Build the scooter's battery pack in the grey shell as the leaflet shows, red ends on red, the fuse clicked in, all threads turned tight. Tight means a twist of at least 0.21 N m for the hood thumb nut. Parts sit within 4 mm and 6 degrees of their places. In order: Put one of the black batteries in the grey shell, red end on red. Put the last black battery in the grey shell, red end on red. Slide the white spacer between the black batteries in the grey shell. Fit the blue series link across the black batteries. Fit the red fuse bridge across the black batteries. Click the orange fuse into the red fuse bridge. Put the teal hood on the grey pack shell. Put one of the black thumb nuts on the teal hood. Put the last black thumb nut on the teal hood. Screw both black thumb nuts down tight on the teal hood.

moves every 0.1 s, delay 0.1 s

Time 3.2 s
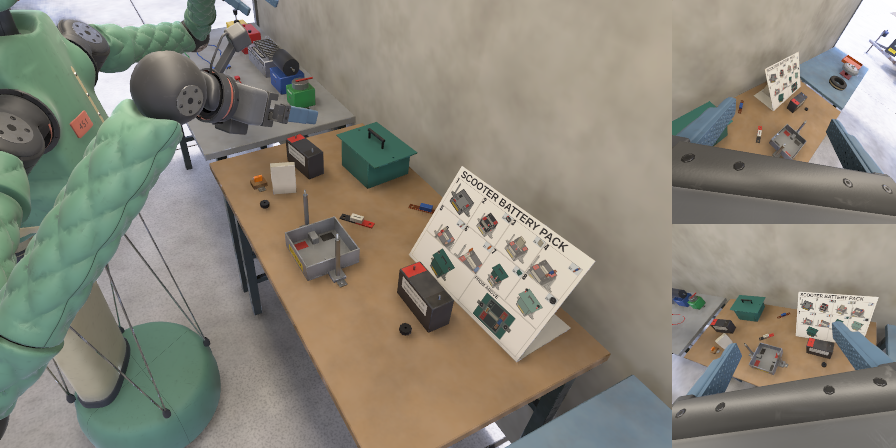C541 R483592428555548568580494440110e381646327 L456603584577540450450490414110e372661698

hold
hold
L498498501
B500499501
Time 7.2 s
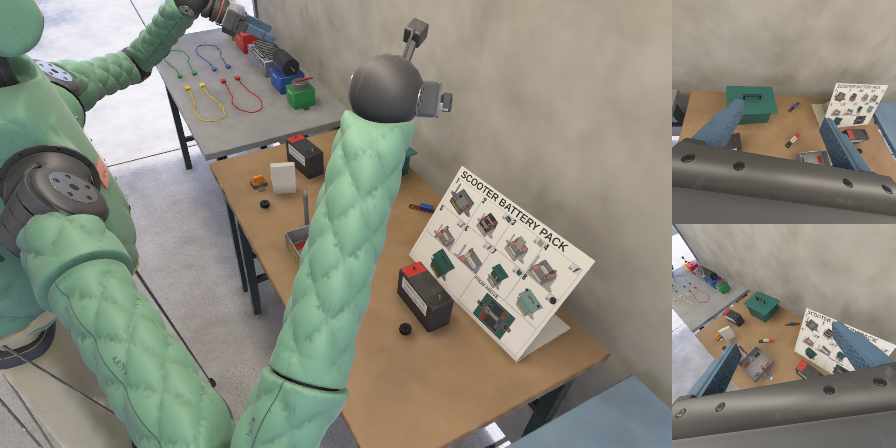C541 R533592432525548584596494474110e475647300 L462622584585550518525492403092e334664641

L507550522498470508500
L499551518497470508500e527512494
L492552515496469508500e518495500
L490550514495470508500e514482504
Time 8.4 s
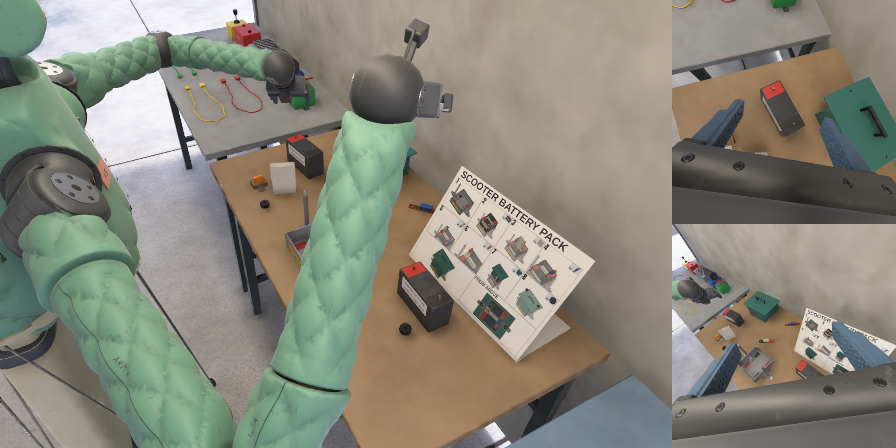C541 R533592432525548584596494474110e475646300 L469683608503578562600498497092e360651642

L508547517491471500500e523500495
L508546516491472499500e523491496
L507541514492475497500e518491497
L504534512494479497500e514501496
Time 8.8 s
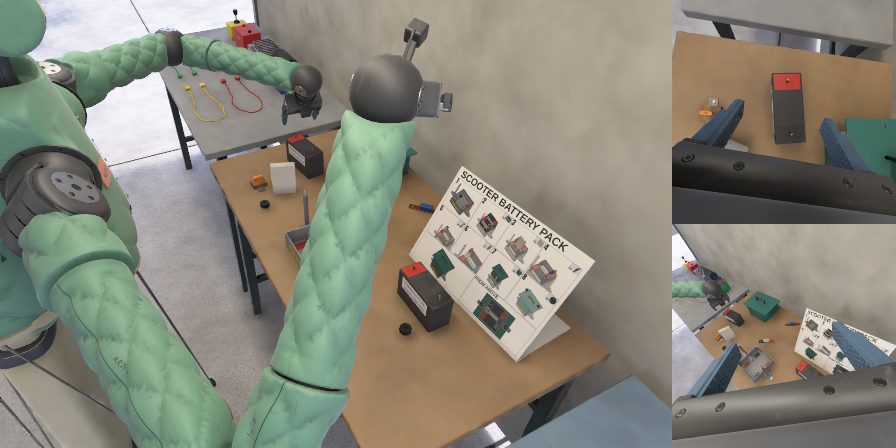C541 R533592432525548584596494474110e474646300 L472701614482585550594500535092e367649640

L503530510496485497500e511512495
L503530511497491498500e509515495
L502528510499496499500
L501524508
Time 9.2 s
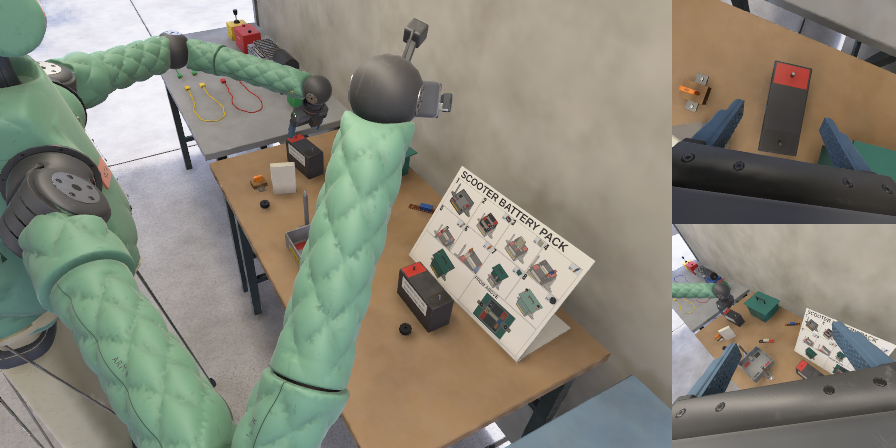C541 R532592432525548584596494474110e474646300 L475717620473588538583500556092e370651639

L500515504
L499505502
hold
hold
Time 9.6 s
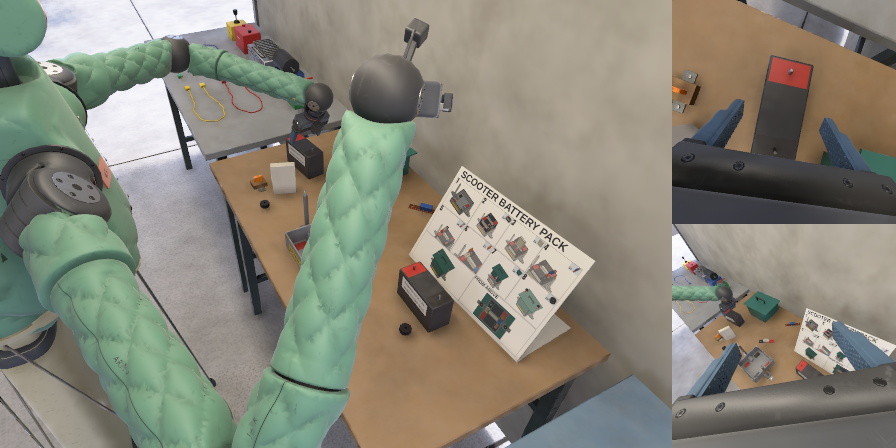C541 R533592432525548584596494474110e474646300 L475723621473588538582500557092e370654638

hold
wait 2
L498499501
hold
hold
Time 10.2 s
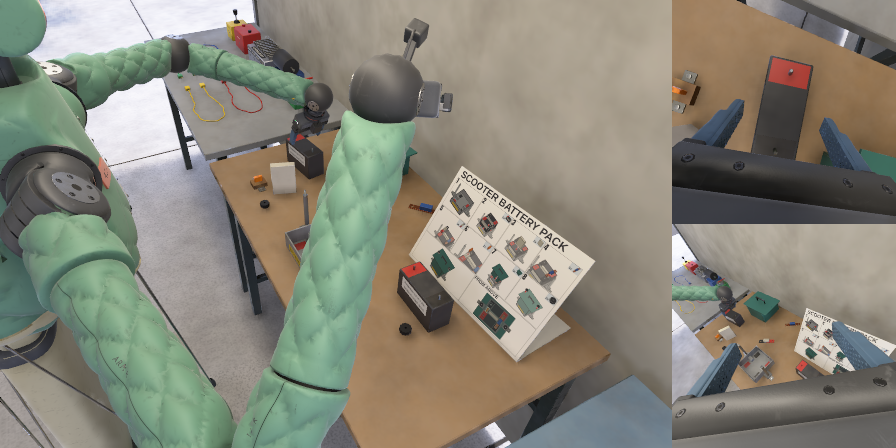C541 R533592432525548584596494474110e474646300 L475722621473588539582500557092e370654639

L498498500
hold
L498501501
L498507501
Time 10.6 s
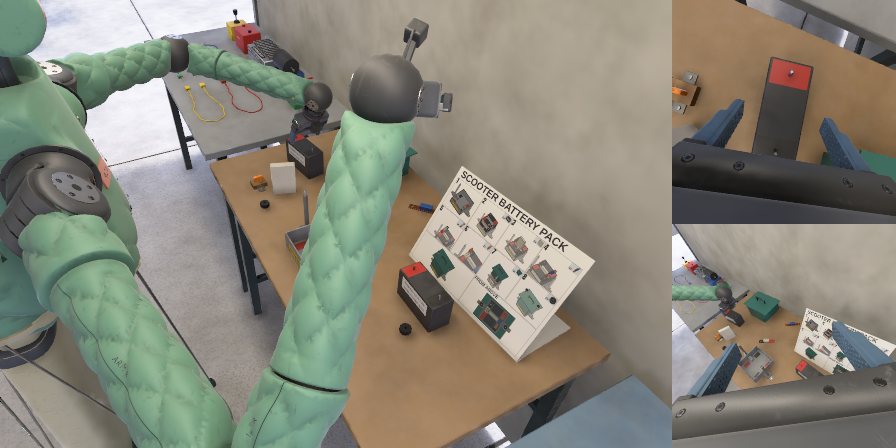C541 R533592432525548584596494474110e474646300 L475722621473588539582500557092e370654639

L497514502499500499500
L496520504
L495522505
L496521504500499500500
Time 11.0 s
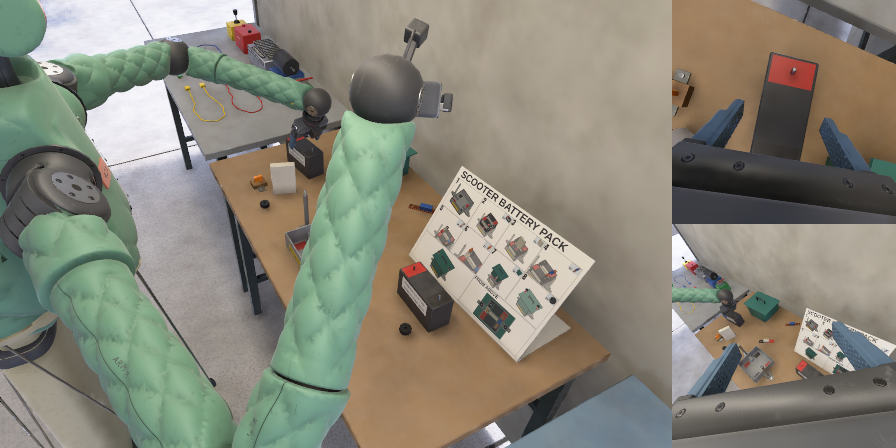C541 R533592432525548584596494474110e474646300 L474729622474589538582500557092e369656638

L497517503
L497514503
L497510503
hold
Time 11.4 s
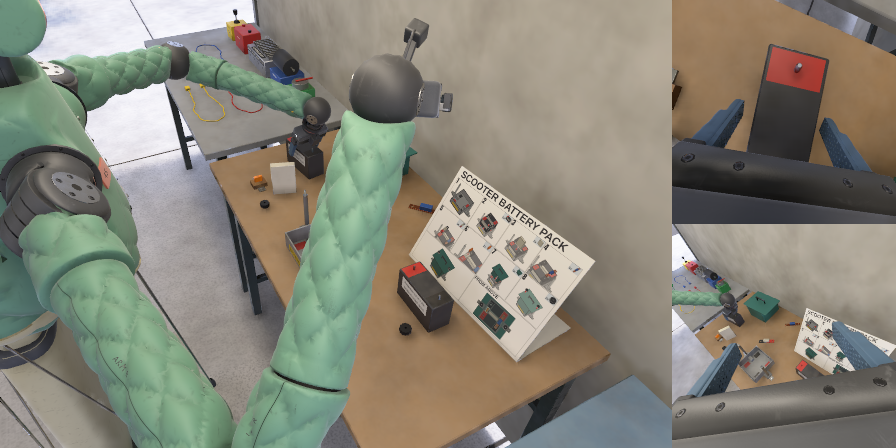C541 R533592432525548584596494474110e474646300 L473736624473589538582500557092e369659638

hold
L499499500500500500460
L499499500500500500460
L498499500500500500460
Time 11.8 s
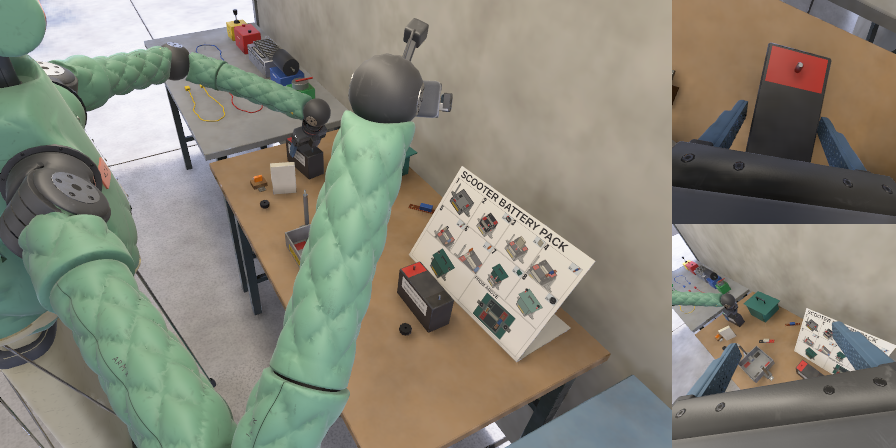C541 R533592432525548584596494474110e474646300 L473737624473589538582500557073e369660638

L498499500500500500490
L498499500500500500490
L498499500500500500490
hold
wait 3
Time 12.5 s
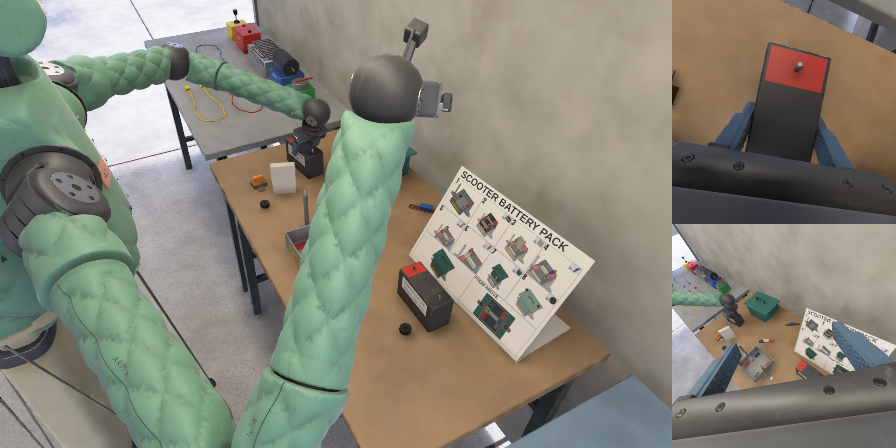C541 R533592432525548584596494474110e474646300 L473737624474589538582500557065e369660638

R501509502500499500482 L499487501
R504521505499498500500 L499476500500501500500
R506533506498496501500 L500463500500503499500e502485503
R506541506496494501500 L502452497500506499500e504481503
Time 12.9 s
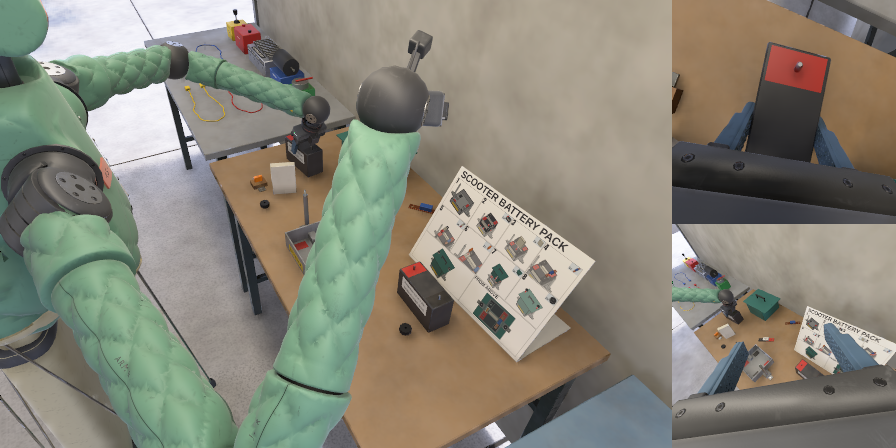C541 R535598434523549584597494476092e474648300 L473734624474589538583501556065e368659638

R507547506495492501500 L502452495500511500500e503482503
R509551507495491502500 L503456494500516500500e501484503
R511555509495490502500 L504461493501519499500e500485503
R511552510495490501500 L505462493501519499500e499485503
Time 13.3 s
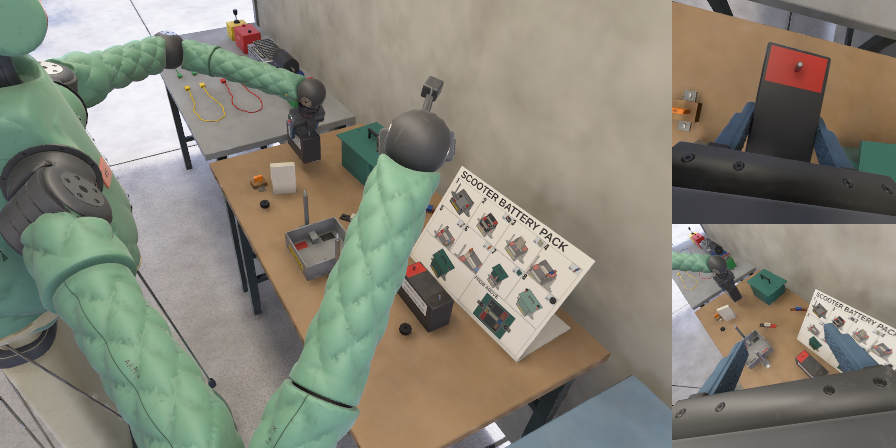C541 R538616437514554583599495487092e474655302 L474720623480589540590501543065e365651640

R511553510494490501500 L504463490500519500500e501485502
R510552509494491501500 L504464487500519500500e503487501
R510551508495491500500 L505466483500519500500e504488501
R510552508495491500500 L505467481500519500500e504489501
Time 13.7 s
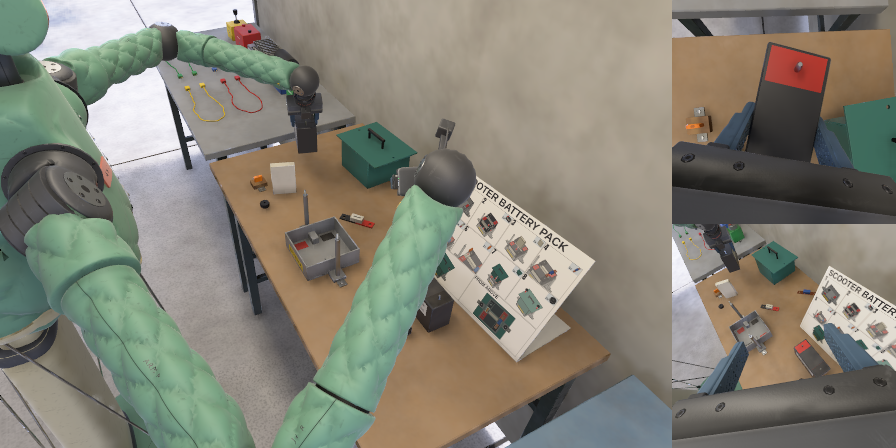C541 R544642442499562579600497503092e476664307 L476706618495589545599500512065e362645642

R511552508494491500500 L506468479500519500500e507489500
R511552508494491500500 L507471476500519500500e509491499
R511554509494491500500 L508474473500520500500e509494499
R511552509494491499500 L508477472500519499500e512492498
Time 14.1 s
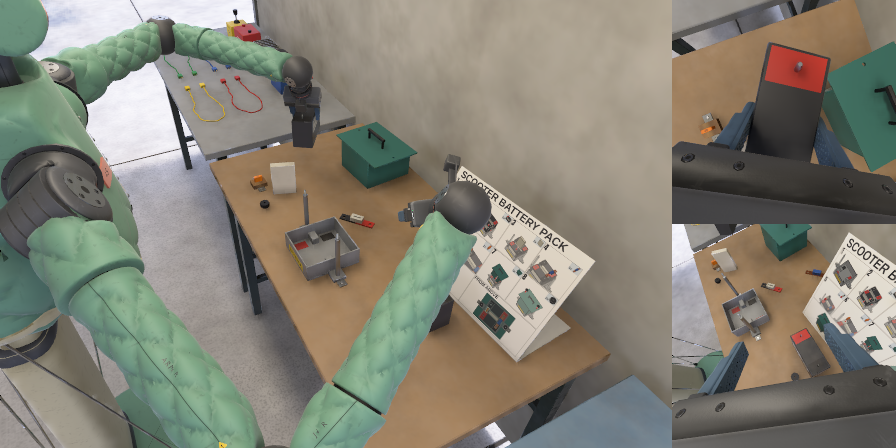C541 R550664445488567573598498517092e479674314 L479696609507590543599500483065e362640643

R510551509494491499500 L507480471501519499500e512494498
R510552509494491499500 L507480470501519500500e514497497
R510551508495491499500 L508482469500519500500e515496497
R509553509495491498500 L508483468500519500500e515497497
